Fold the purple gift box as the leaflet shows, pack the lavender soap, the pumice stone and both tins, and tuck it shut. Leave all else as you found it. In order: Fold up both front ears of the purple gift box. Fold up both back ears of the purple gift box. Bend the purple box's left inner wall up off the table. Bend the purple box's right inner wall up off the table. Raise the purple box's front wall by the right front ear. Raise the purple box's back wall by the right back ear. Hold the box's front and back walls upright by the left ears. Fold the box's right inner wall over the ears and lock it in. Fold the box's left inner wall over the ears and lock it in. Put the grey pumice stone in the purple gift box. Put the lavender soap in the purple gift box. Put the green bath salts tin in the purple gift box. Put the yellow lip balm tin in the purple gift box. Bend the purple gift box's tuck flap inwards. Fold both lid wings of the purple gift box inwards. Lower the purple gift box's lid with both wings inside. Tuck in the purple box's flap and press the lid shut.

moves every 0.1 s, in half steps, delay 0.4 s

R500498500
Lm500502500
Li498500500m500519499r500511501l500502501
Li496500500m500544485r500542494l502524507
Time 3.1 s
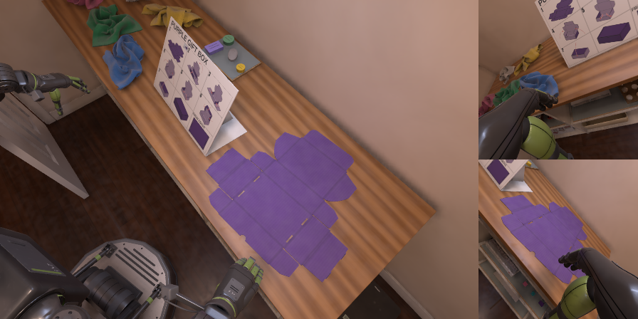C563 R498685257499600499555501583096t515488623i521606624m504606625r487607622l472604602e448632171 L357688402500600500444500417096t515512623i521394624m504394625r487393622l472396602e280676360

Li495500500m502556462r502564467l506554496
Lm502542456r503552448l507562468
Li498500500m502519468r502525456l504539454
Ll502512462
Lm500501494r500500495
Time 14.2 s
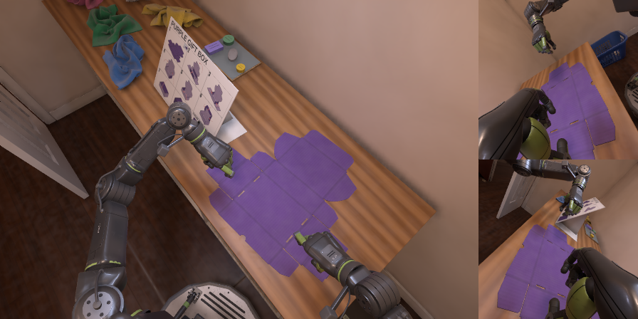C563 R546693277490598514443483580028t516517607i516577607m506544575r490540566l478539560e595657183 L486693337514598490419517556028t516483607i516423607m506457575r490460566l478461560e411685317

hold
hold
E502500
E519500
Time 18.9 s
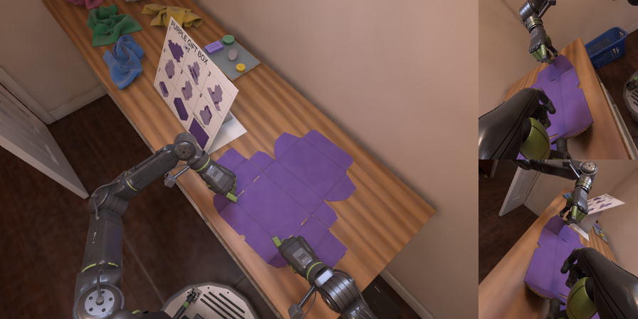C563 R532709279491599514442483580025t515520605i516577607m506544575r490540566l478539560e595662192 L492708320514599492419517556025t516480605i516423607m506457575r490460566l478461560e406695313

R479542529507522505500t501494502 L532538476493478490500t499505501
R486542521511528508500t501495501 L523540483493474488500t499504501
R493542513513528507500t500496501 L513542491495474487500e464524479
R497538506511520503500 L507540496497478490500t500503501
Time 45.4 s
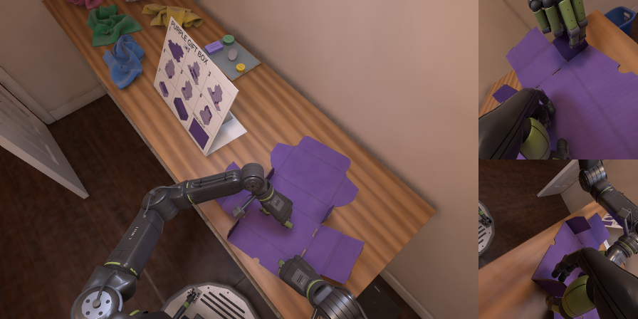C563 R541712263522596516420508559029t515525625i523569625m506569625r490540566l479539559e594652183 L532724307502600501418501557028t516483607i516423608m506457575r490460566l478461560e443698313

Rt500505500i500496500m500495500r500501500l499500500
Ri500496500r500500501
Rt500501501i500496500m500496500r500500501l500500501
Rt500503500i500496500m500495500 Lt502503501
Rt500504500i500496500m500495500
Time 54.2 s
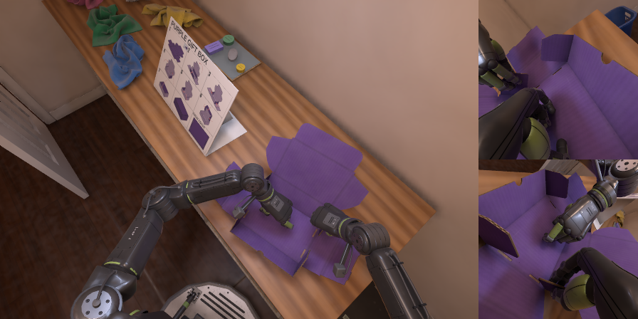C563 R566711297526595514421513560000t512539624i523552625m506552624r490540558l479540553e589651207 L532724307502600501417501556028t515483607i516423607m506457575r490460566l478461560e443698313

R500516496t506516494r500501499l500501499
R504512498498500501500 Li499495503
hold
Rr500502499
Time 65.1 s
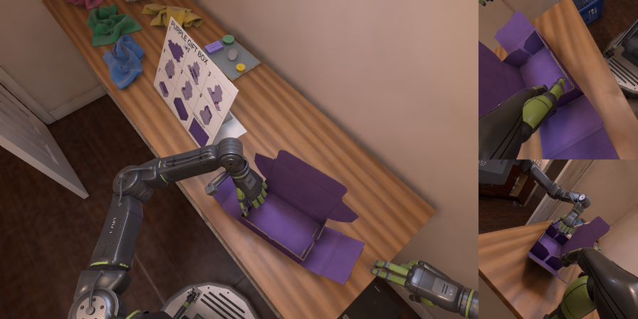C563 R599687257479597515421474555096t515488623i524606624m506606625r490540566l478539560e595656176 L503707324476595519422470554000t565404579i523419605m505416611r487422606l468432591e428678320

hold
Ri499500500r500499505l501500501 Lr498496502
Ri498500500m499500500r499501525l501498514
Ri498500500r497526550l499510538
Rm498500500r496559549l494542547 Lr497496502
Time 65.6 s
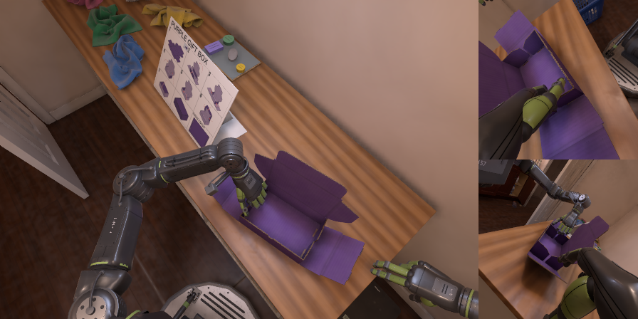C563 R599687257479597515421474555096t515488623i524606624m506606625r490540566l478539560e595656176 L503707324476595519422469554000t565404579i523420605m505416611r487422606l468432591e428678320

Ri499500500r498559530l492562529
Rr500537508l494552507
Rr501516498l499526495 Lr497496503
Rr500509498l500509496
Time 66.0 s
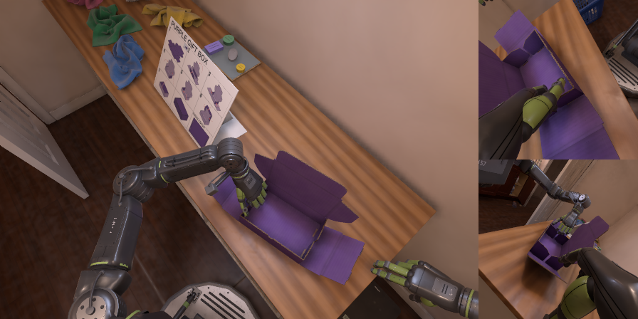C563 R599687257479597515421474555096t515488623i522606624m505606625r488562616l478548598e595656176 L503707324476595519422469554000t565404579i523420605m505416611r487422606l468432591e428678320

R498510501t500503501i500497501m500498500r500504498l500504498
R497528504501500502500
R497542504502500504500t500505501i500496501m500495500r500496500l500501500
R496544505503500505500t500506502m500499501 Lr498495502
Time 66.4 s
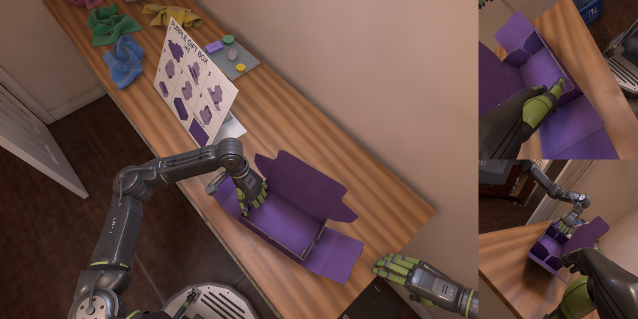C563 R599687257479597515421474555096t515488623i521606624m504606625r487603622l472600604e595656176 L503707324476595519422469554000t565404579i523420605m505416611r487422606l468432591e428678320

R496544505t500516503i500493502m500496501r500495500l500497502
R497544506502500504500t500504501i500498501m500498500
R497544506502500504500t500514502i500492502m500495500r500495500l500496502
R497546504504500503500t500496498i500499499
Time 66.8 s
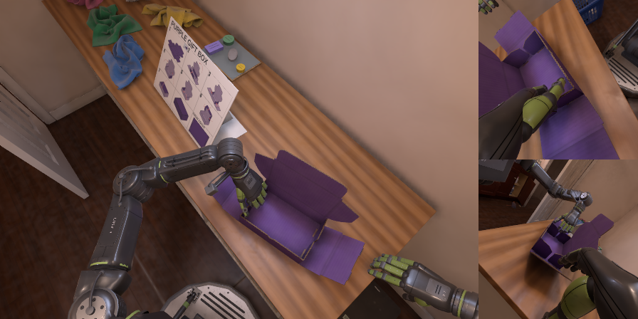C563 R599694257477596516421472555095t515492624i521602625m504603625r487602621l472601604e595659175 L503707324476595519422469554000t565404579i523420605m505416611r486422606l468432591e428678320

R496544505505502504500t500497498i500495499m500495500r500495500l500497501
R491542509503502505500t500494498i500502498m500496500l500498501
R478528519504500507500t500501499i500499499m500496500r500496500l500497501 Li502498501
R460512531508500511500t500504500i500497500m500495500r500497500e498526505
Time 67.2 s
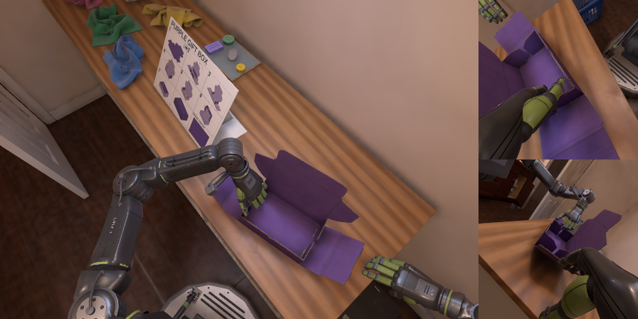C563 R598705258474595519422468554077t515504627i521595627m504598626r487597621l472596606e596664174 L503707324476595519422470554000t565404579i523420605m505416611r487422606l468432591e428678320

R449498536510500515500t500504500i500495500r500496500l500498501e499534503
R444492539510500515500t500504500i500495500m500495500e498536505 Lr499496503
R445484541510500515500t500504500i500496500m500495500r500496500l500497501e498534508
R448476539511500517500i500499500m500499500l500497501e497534511 Li502497502
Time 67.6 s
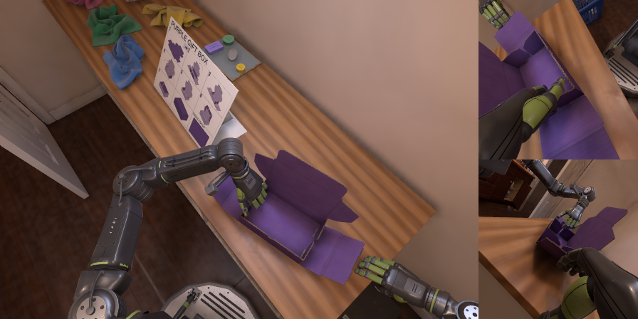C563 R594711260470593522424463554079t515500624i521594625m504594626r487592621l473593608e596667175 L503707324476595519422469554000t565404579i523420605m505416611r487422606l468432591e428678320

R449474536510500515500t501516499i500492500m500496499r500496500l500496501e497538515
R447472537509500513500t502531496i500484499m500492499e496532514
R448474539507500510500t502532495i500482499m500490499r500496500l500496500e495532521 Li502497503r498495502
R448478539506500506500t499492501i500501500m500499501e494530523
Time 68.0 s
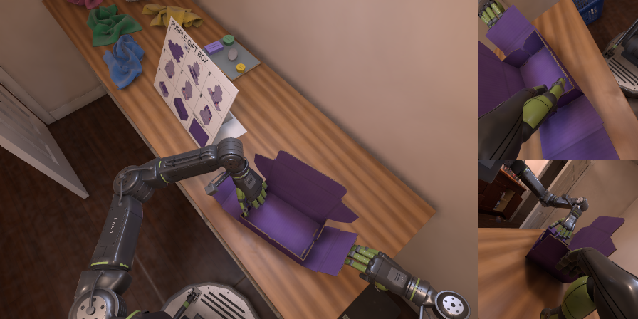C563 R582708269459587529429450550068t515505624i521588625m504588626r488588621l472590609e596674176 L503707324476595519422469554000t565404579i523420604m505416611r487422606l468432591e428678320

R447486537503500505500t498481503i500507501m500502501r500497500l500500499e496518527 Lr497495502
R449494536m500504501l500499500e497510524 Lr497496502
R453506534499500498500t500494500i500501500m500501500r500498500l500498500e497508524
R458516532497500495500m500499500e498502522
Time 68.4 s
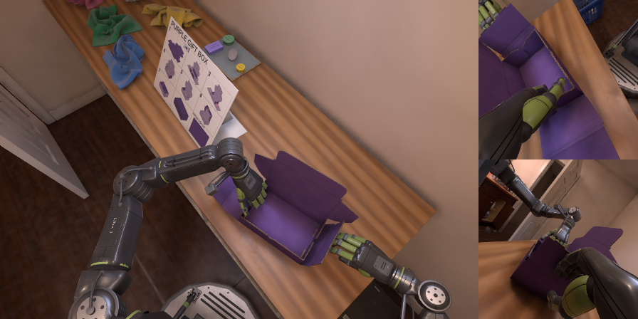C563 R571703277452581534434441547026t517534621i521573625m504578624r488584621l473585610e595682180 L503707324476595519422469554000t565404579i523420605m505416611r487422606l468432591e428678320

R463522529495500487500t500501500i500501500m500498500r500498500l500498500
R471526522491500475500t500501500
R477528517487502468500t500503500i500499500r500497500l500498500
R484528513488502465500t500508499i500495499m500499500
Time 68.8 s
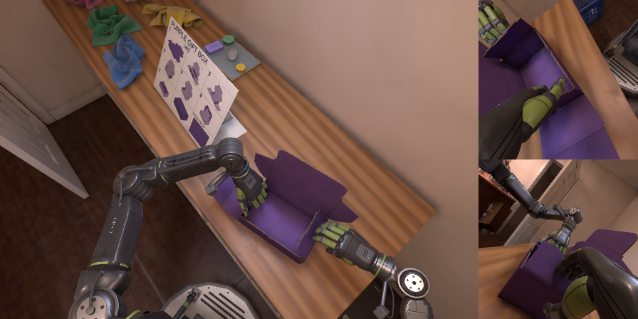C563 R561702284451580535435440547051t515513625i521577625m504581625r488582621l472583609e594685185 L503707324476595519422469554000t565404579i523420605m505416611r487421606l468432591e428678320

R491528509490502464500t501514498i500491499m500497500r500493500l500493500 Li501496501
R495526507490504464500t500506499i500496500m500499500l500494500
R498524505490506464500t500504500i500496500m500497500r500493500l500493500
R500522504488504470500i500496500r500495500l500495500e501466518
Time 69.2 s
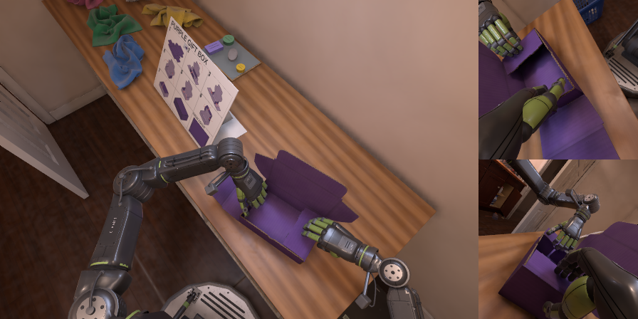C563 R555709288470591528424459551046t515517624i521577625m504579625r488579621l472581609e594681191 L503707324476595519422470554000t565404579i523420605m505416611r487421606l468432591e428678320

R502518504488504473500t500502500m500497500e500472516 Li502498502r498497502
R501514502490506473500t500503500i500495500m500497500r500497500l500497500e499476514
R501514502489504476500i500495500m500497500r500497500l500497500e498478517 Li502499502
R501514502490504478500t500503500i500495500
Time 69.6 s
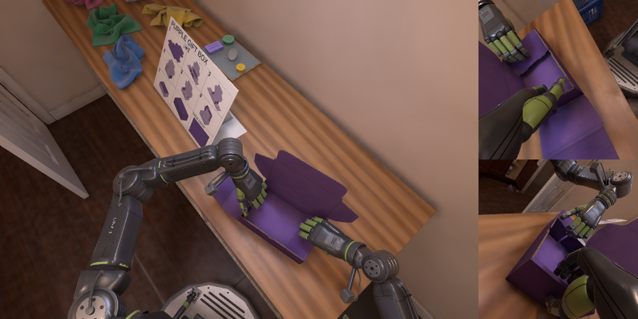C563 R556714289494597522418483555035t515524624i521574625m504576625r488571621l472573609e594674195 L503707324476595519422469554000t565404579i523418605m505416611r486422606l468432591e428678320

R503514501491504480500t500503500i500495500m500497500r500497500l500497500
R503510501491504484500t500503499i500495499r500497500l500497500
R503508501494502489500t500504499i500494499m500497500r500497500l500497500
R504506500496500493500r500499500 Lr498496502
